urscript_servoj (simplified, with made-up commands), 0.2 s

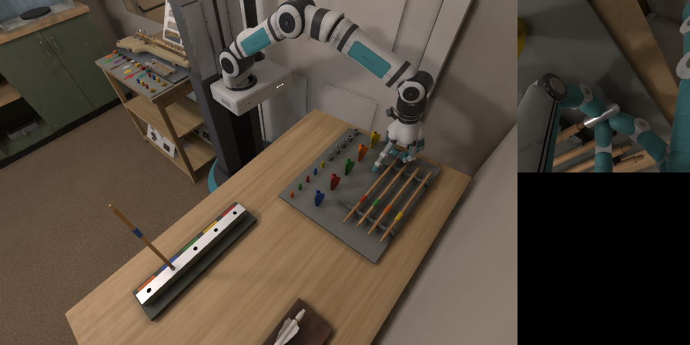R joints -12 49 64 -2 59 7, 763 134 22, 14 -1 -99, 98 11 14, 10, tips 0 -13 132, 102 -33 138, 8 11 132, -8 11 133, -101 -33 139. Torso joints 530. Base. Camera 977 -563 718, -55 34 -76, 63 77 -11
servoj([-0.2009, 0.8600, 1.1194, -0.0433, 1.0266, 0.1135])
rq_move(238)
set_thumb([0.000, -0.013, 0.132])
set_index([0.102, -0.033, 0.138])
set_middle([0.008, 0.011, 0.132])
set_ring([-0.008, 0.011, 0.133])
set_little([-0.101, -0.033, 0.139])
set_torso([0.530])
set_base([0.000, 0.000, 0.0000])

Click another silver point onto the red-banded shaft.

servoj([-0.1941, 0.8595, 1.1223, -0.0422, 1.0241, 0.1064])
rq_move(244)
set_thumb([0.000, -0.011, 0.131])
set_index([0.101, -0.033, 0.138])
set_middle([0.008, 0.009, 0.131])
set_ring([-0.008, 0.009, 0.131])
set_base([0.000, 0.000, 0.0004])
